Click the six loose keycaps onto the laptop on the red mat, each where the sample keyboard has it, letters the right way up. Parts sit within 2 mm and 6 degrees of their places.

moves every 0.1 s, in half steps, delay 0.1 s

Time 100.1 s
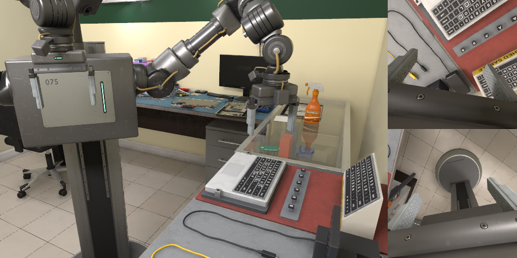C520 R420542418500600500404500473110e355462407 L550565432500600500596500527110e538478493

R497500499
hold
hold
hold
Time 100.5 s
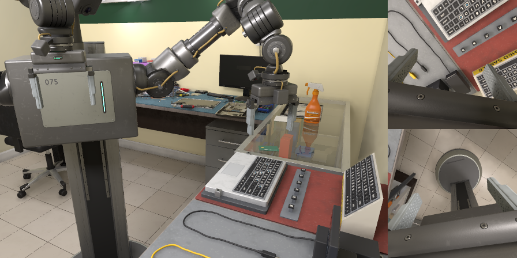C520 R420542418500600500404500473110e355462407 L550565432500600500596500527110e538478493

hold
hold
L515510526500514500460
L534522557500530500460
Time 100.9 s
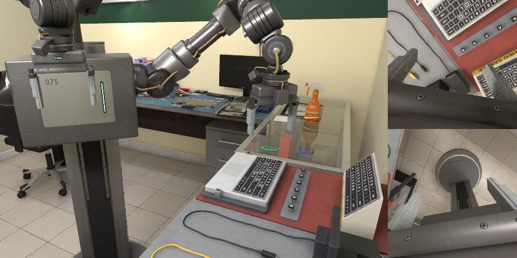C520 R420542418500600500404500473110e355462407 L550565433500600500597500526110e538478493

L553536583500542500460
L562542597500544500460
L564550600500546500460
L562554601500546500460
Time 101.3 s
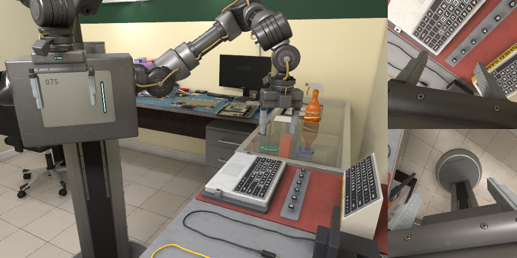C520 R420542418500600500404500473110e355462407 L561573450499600500600500498071e542484505

L561558599501544497463
L559564596501542497500e504530554
L555572587502540499500e504528540
L548576577502534499500e508530530
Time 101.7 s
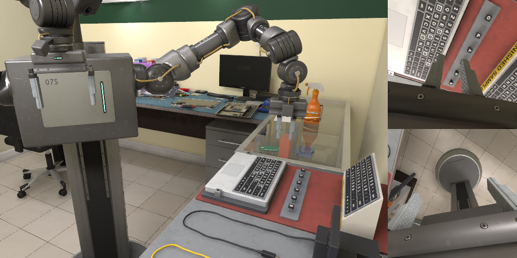C520 R420542418500600500404500473110e355462406 L573585469499600499595500467027e544493519

L532570553501522497500
L518558529501512497500
L507532510
hold
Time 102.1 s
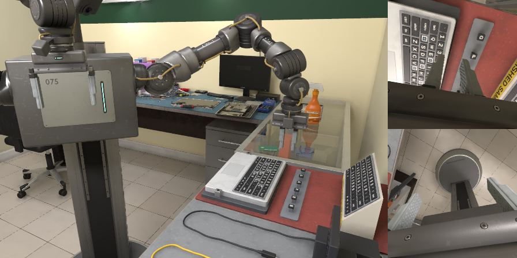C520 R420542418500600500404500473110e355462406 L579599479500600500589500454027e546499523

hold
L498498501
hold
L516510501
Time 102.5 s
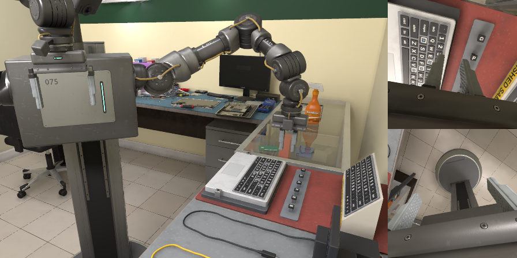C520 R420542418500600500404500473110e355462407 L579599479500600500589500454027e547500523

L542526500500498500500
L564550500
L577570499500498500500
L566576499500498500500
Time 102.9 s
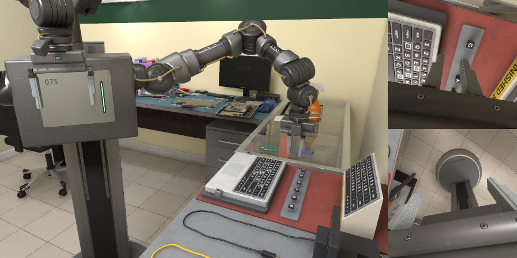C520 R420542418500600500404500473110e355462407 L590608479500600500589500455027e552508518

L542570500
L518550500
L504524500
L500508500
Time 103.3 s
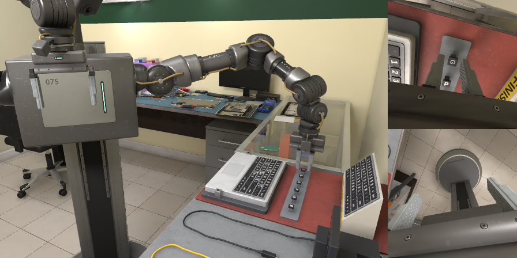C520 R420542418500600500404500473110e355462407 L596619479500600500590500456027e556518515

hold
hold
hold
L500498500
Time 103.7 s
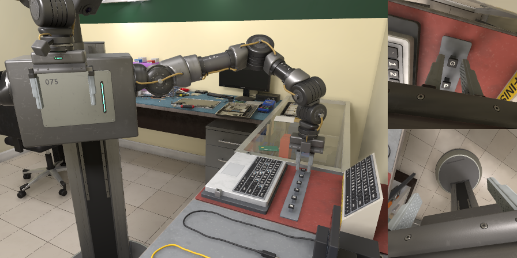C520 R420542418500600500404500473110e355462407 L596619479500600500590500456027e556518515

hold
hold
hold
L500498500
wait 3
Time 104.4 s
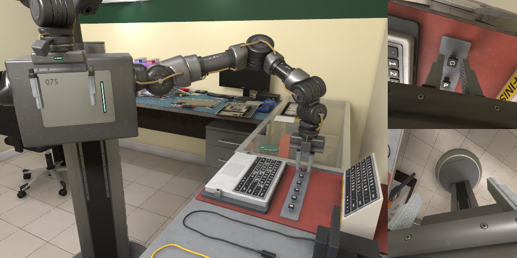C520 R420542418500600500404500473110e355462407 L596619479500600500590500456027e556518515

L500500500500500500473
hold
hold
hold
L490488498
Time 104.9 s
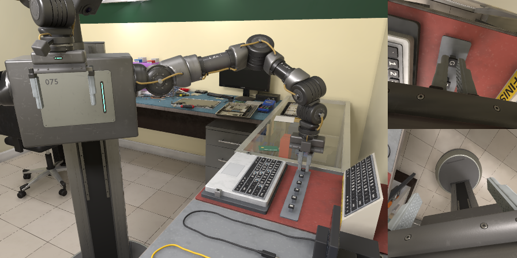C520 R420542418500600500404500473110e355462407 L596619479500600500590500456014e556518515

L477466493
L450454488
L418458482
L396472477
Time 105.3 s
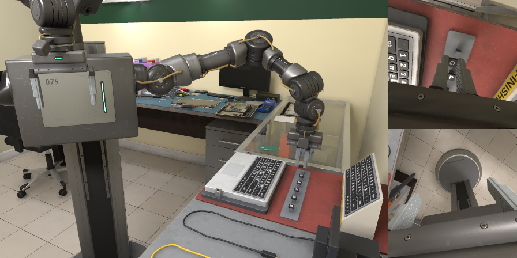C520 R420542418500600500404500473110e356462407 L589613477501600500590500456014e553510518

L388484474
L389498476501502502500
L393508476
L413518480499502503500
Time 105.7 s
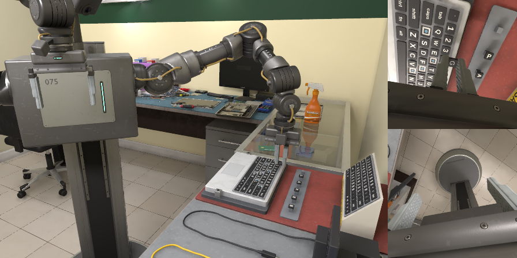C520 R420542418500600500404500473110e356462407 L570610473501600500589499455014e551507521

L438524486
L465522492
L485516496
L497508499
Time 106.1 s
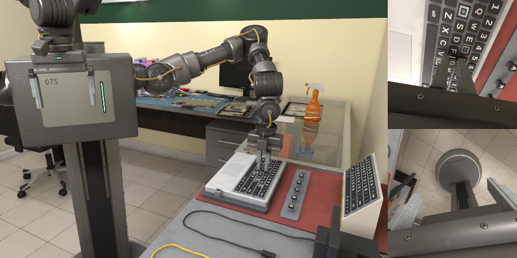C520 R420542418500600500404500473110e355462407 L556614470500600500589500455014e552511520

hold
hold
hold
L500500500500500500510
L500500500500500500506
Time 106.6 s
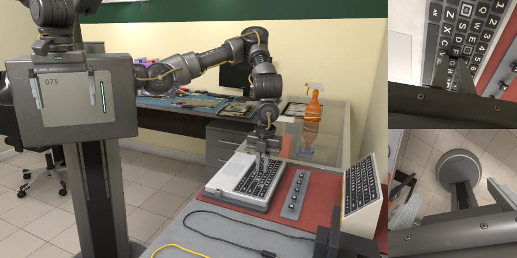C520 R420542418500600500404500473110e355462407 L556615470500600500589500455014e552511520

hold
hold
L500498500
L500494500
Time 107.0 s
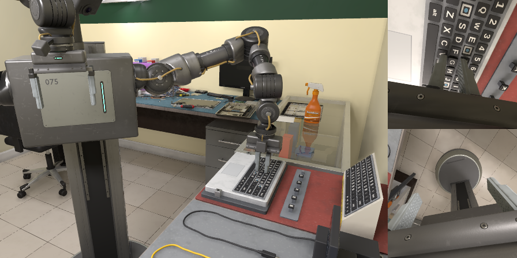C520 R420542418500600500404500473110e355462407 L556615470500600500589500455020e552511520

L500492500
hold
hold
hold
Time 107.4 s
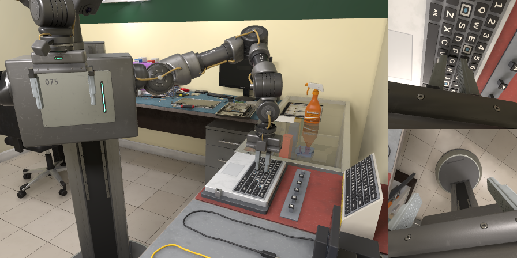C520 R420542418500600500404500473110e355462407 L556614470500600500589500454020e552510520

L500500500500500500480
hold
hold
hold
hold
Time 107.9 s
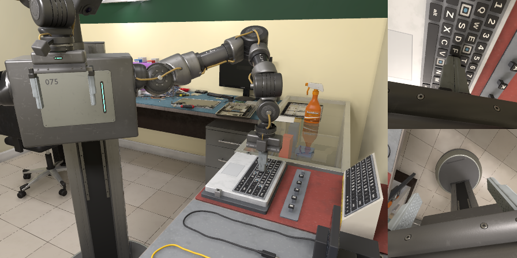C520 R420542418500600500404500473110e355462407 L556614470500600500589500454000e552510520

L499508498
L499518498
L499524498
L498526501
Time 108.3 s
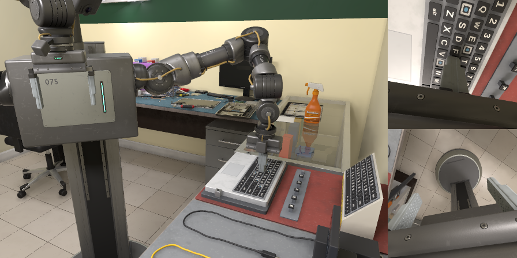C520 R420542418500600500404500473110e355462407 L556615469500600500589500455000e552511520

L498528501
L498524501
L498504501
L498484501
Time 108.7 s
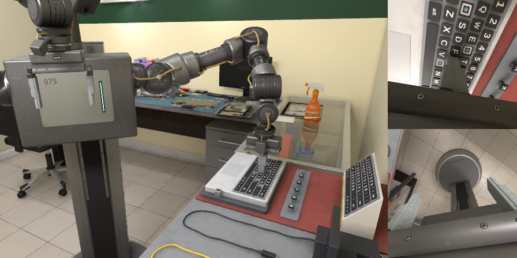C520 R419542418500600500404500473110e356462406 L556615469501600500589499455000e553512520

L498480501
L497482499
hold
hold
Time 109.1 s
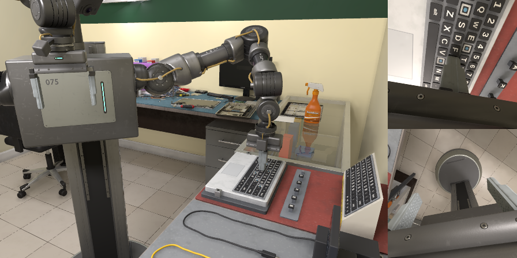C520 R420542418500600500404500473110e355462407 L556613469500600500589500454000e552510521

hold
hold
L529494500500500500527
L561488497
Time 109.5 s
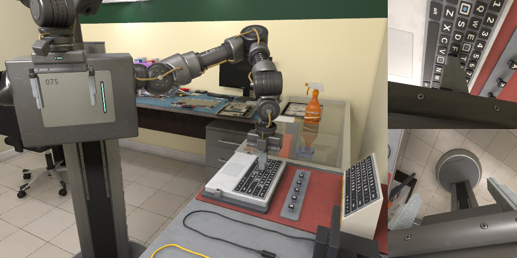C520 R420542418500600500404500473110e355462407 L556613469499600500589500454000e552510520

L595490494
L612500493e513518476
L617512495e518532467
L607522496
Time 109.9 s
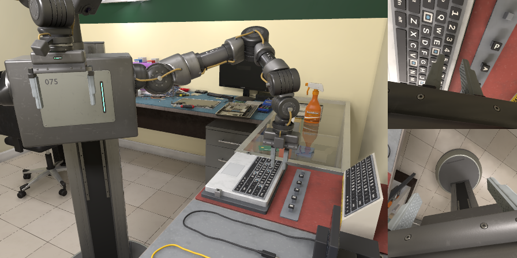C520 R420542418500600500404500473110e355462407 L576611468499600500589501454027e554513516

L575532495
L545536496
L520528499
L507514501
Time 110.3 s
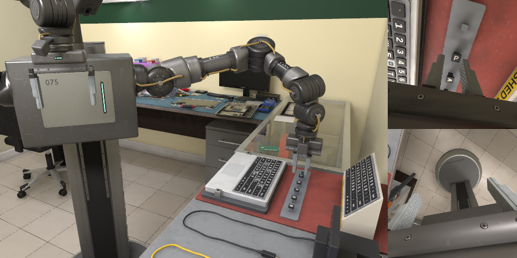C520 R420542418500600500404500473110e355462407 L590618467499600500589501455027e557522512

L500504500
hold
L499500498
hold
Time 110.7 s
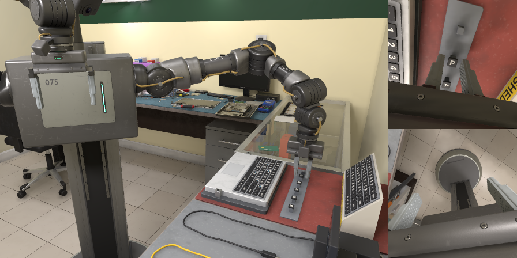C520 R420542418500600500404500473110e355462407 L590619468500600500589500455027e557522512

hold
L500500500499500498473
hold
hold
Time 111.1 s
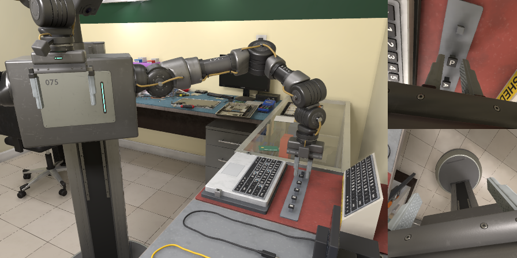C520 R420542418500600500404500473110e355462407 L590619467500600499589500454027e557522512

hold
hold
hold
L492488497500510500500
L478468491500528500500
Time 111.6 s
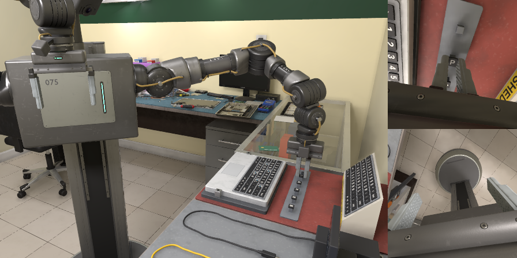C520 R420542418500600500404500473110e355462407 L590618467500600499588500453014e557522512

L459458480500552500500
L438460468500574500500
L424472461501586502500
L418484457501592502500
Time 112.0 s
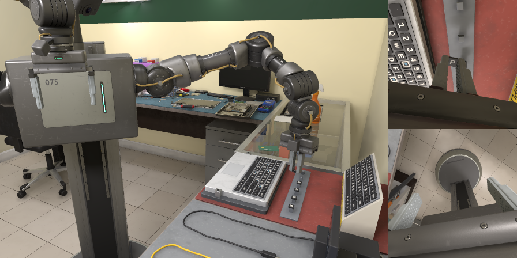C520 R419542418500600500404500473110e355462407 L579611462500600500557500418014e555513511

L418492457500592500500
L415498457500592500500
L416502458500588500500
L418508459501588502500
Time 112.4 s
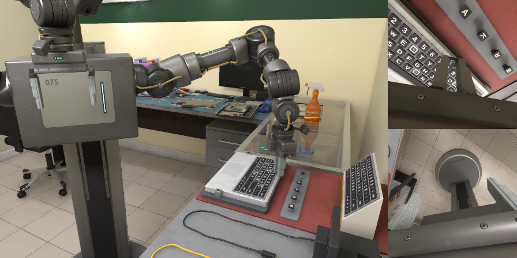C520 R420542418500600500404500473110e355462407 L562610453501600500496500400014e555510505

L430516465499576503500
L447522472498556501500
L467522482498534501500
L486516494
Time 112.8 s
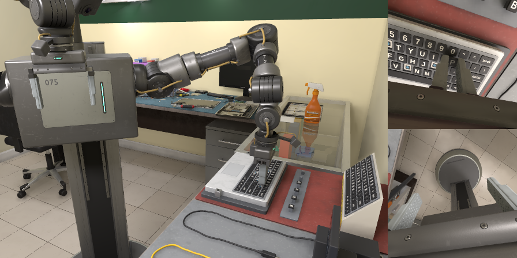C520 R420542418500600500404500473110e355462407 L550614447500600500455500411014e555509497

hold
L500502500
hold
hold
hold
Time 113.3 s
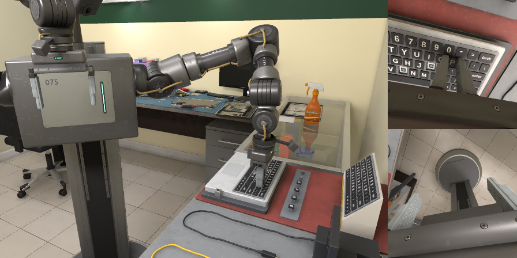C520 R420542418500600500404500473110e355462407 L550615447500600500454500411014e556510497

L500500500500500500510
L500500500500500500506
hold
hold
L500498500
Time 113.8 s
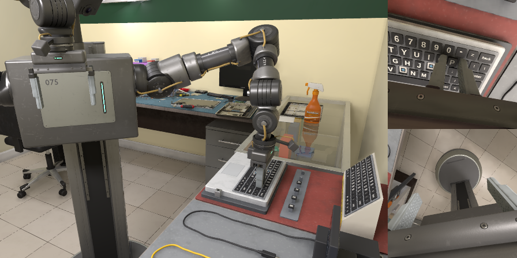C520 R420542418500600500404500473110e355462407 L550615447500600500454500411020e556510497

L500494500
L500492500
hold
hold
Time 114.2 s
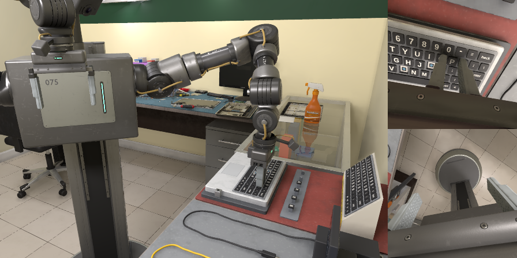C520 R420542418500600500404500473110e355462407 L550614447500600500454500411020e555509497

hold
L500498500500500500480
hold
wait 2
L498506501
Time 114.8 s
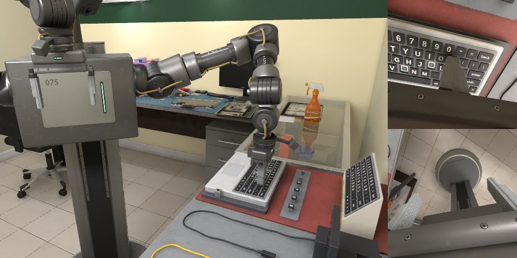C520 R420542418500600500404500473110e355462407 L550614447500600500454500411000e555509497

L498514501
L498520501
L500522500
L498526501
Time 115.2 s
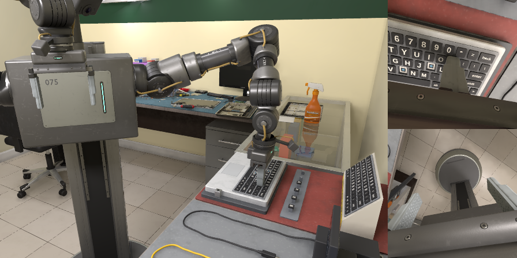C520 R419542418500600500404500473110e355462407 L550615447500600500454500411000e556510496

L498528501
L498516501
L498492501
L498480501
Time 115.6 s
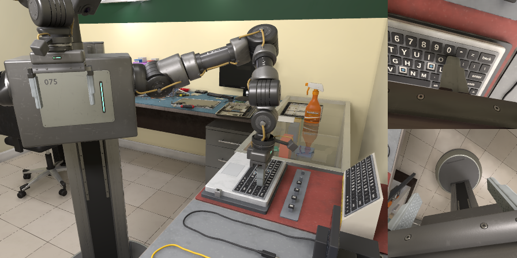C520 R419542418500600500404500473110e355462407 L550615447501600500454500411000e556510497

hold
L496490502
L498496501
hold
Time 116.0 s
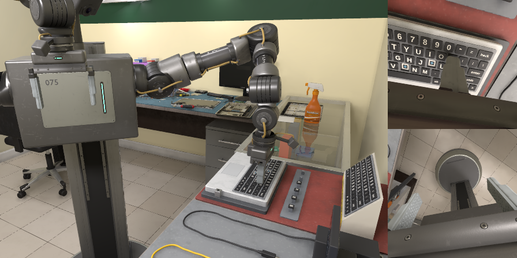C520 R419542418500600500404500473110e355462407 L549613447500600500454500411000e555509498

hold
hold
L530492508500500500527
L563488516e499498525
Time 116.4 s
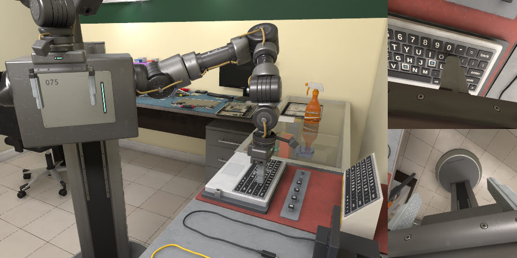C520 R420542418500600500404500473110e355462407 L550613447500600500454500411000e555509498

L594492526e499500529
L612502531
L615512531
L608522530
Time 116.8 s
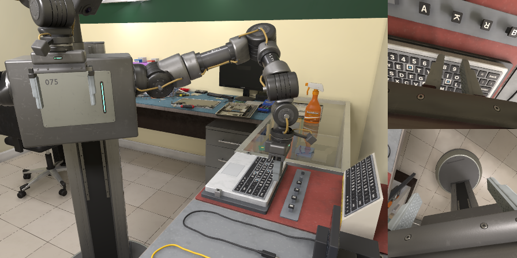C520 R420542418500600500404500473110e355462407 L567611452499600500454499411027e555509503

L579530522
L549536514
L522528505
L507516501
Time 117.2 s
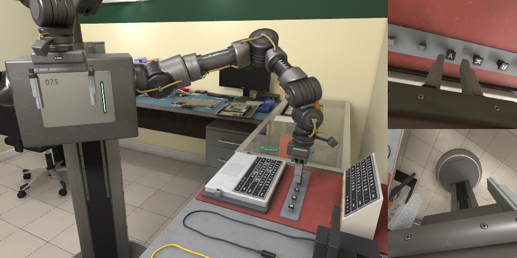C520 R420542418500600500404500473110e355462407 L584618456499600500454500411027e557515501

hold
hold
hold
hold
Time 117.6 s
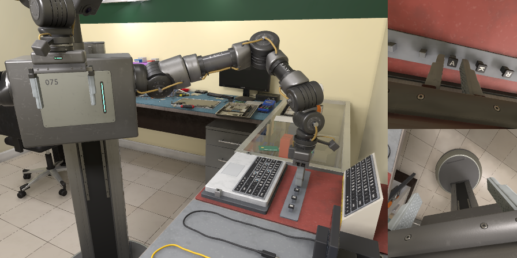C520 R420542418500600500404500473110e355462407 L584619456500600500454500411027e557515501

hold
hold
L500500500500502500473
hold
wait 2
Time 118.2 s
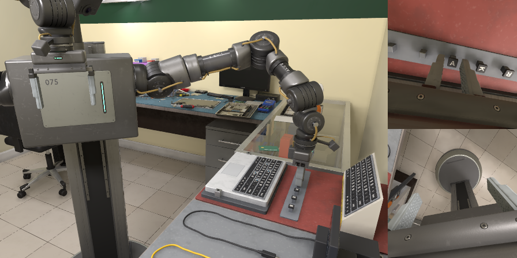C520 R420542418500600500404500473110e355462407 L585619456500600500454500411017e557515501

hold
hold
L493484508
L483460524
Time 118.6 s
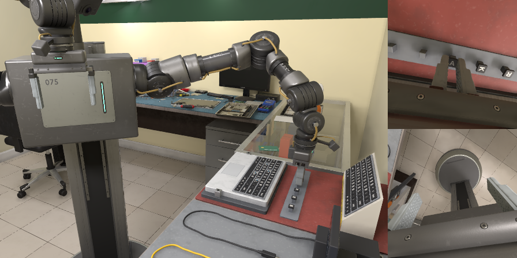C520 R420542418500600500404500473110e355462407 L584618457500600500454500411014e557515502

L465450548e478446551
L448460576e467428560
L436476597e459428568
L430494604e459442571
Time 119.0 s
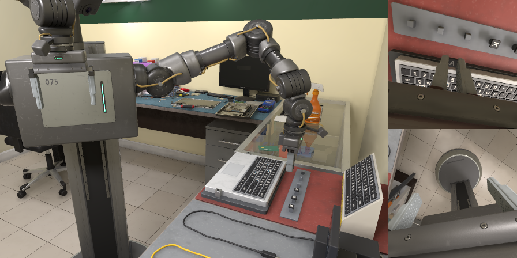C520 R419542418500600500404500473110e355462407 L575610470500600500453500411014e551502514

L438510596
L452524572501498502500
L471526545
L487520519
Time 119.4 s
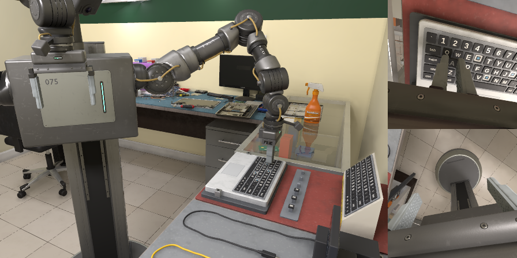C520 R420542418500600500404500473110e355462407 L565614485500600500454499411014e546498523

L498510505
L500504500
L500500500
hold
hold
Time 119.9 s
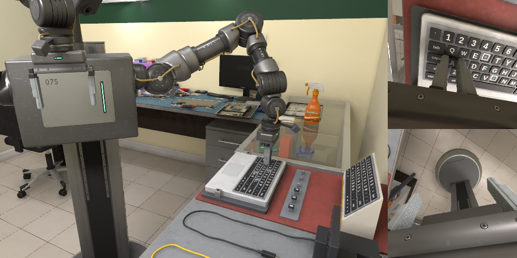C520 R420542418500600500404500473110e355462407 L565615486499600500454500411014e546498523

L500500500500500500510
L500500500500500500506
hold
hold
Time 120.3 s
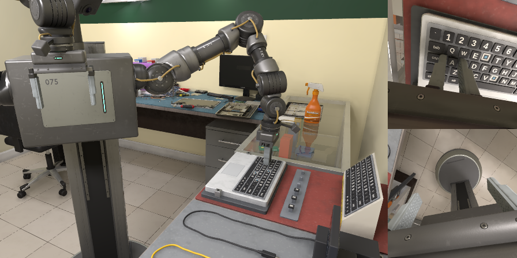C520 R420542418500600500404500473110e355462407 L565615486499600500454500411020e546498523

hold
L500496500
L500492500
L500492500
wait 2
